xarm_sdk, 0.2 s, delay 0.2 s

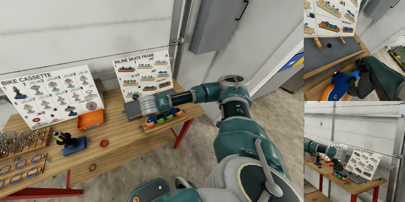R 432 -209 65, 1 -1 -100, 49 -87 1, 17, tips 18 25 106, 17 69 107, 7 43 74, -10 39 65, -22 40 59. Base. Head -23 48. Camera 126 -34 575, 62 -26 -74, -39 -92 0
arm.set_servo_cartesian([432.5, -209.2, 64.6, 179.4, -0.1, 29.0])
arm.set_gripper_position(147)
arm.move_thumb(17.8, 24.5, 106.3)
arm.move_index(17.2, 68.9, 107.5)
arm.move_middle(6.6, 43.5, 73.7)
arm.move_ring(-10.0, 39.3, 64.6)
arm.move_little(-21.9, 39.6, 59.3)
base.move(0.0, 0.0, 0.0)
head.move(-22.7, 47.8)

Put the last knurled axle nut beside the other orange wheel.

arm.set_servo_cartesian([493.1, -212.1, 65.7, 179.6, 0.1, 57.6])
arm.set_gripper_position(139)
arm.move_thumb(17.7, 24.8, 106.2)
arm.move_index(16.9, 69.3, 107.7)
arm.move_middle(6.6, 43.6, 73.5)
arm.move_ring(-10.0, 39.7, 64.9)
arm.move_little(-20.9, 38.7, 59.9)
base.move(0.2, 0.1, 0.0)
head.move(-22.5, 47.8)
